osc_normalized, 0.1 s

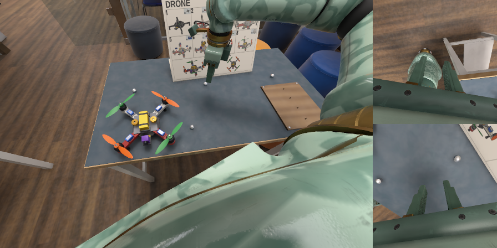R 455 -303 115, 0 1 -100, 67 -74 0, 33. L 375 403 122, 0 0 -100, 75 -67 0, 33. Base. Head -29 60. Camera 149 -32 436, 44 -24 -87, -48 -88 0

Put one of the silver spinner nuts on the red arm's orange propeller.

[-0.026, -0.174, -0.012, -0.003, 0.000, 0.022, 0.39, 0.000, 0.000, 0.000, 0.000, 0.000, 0.000, 0.40, 0.000, 0.000, 0.000, 0.000, 0.000]
